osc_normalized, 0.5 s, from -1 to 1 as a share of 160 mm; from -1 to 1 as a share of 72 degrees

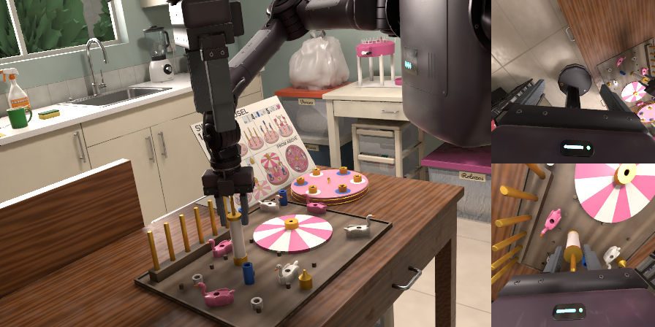R 451 -316 122, 0 0 -100, -98 19 0, 41. L 444 159 478, 0 0 -100, 21 -98 0, 110. Base. Camera 424 702 586, -1 -95 -31, -99 6 -13

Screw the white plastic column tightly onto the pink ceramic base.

[0.001, 0.000, 0.051, 0.001, 0.001, 0.000, 0.54, 0.000, 0.000, 0.000, 0.000, 0.000, 0.000, -1.00, 0.000, 0.000, 0.000]
